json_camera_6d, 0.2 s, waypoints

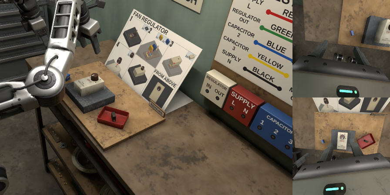R -195 -176 938, 9 55 83, 82 43 -38, 52. L -398 -215 1061, 10 67 74, 56 57 -60, 82. Camera 707, 13 -78 -61
{"right": {"position": [-0.195, -0.176, 0.938], "rotation": [0.564, -0.715, 0.413, 0.821, 0.430, -0.377], "gripper": 0.052}, "left": {"position": [-0.398, -0.215, 1.061], "rotation": [0.820, -0.476, 0.318, 0.563, 0.570, -0.598], "gripper": 0.082}}

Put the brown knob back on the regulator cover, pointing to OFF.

{"right": {"position": [-0.194, -0.176, 0.938], "rotation": [0.565, -0.715, 0.412, 0.820, 0.431, -0.377], "gripper": 0.052}, "left": {"position": [-0.398, -0.215, 1.061], "rotation": [0.820, -0.476, 0.318, 0.563, 0.570, -0.598], "gripper": 0.082}}
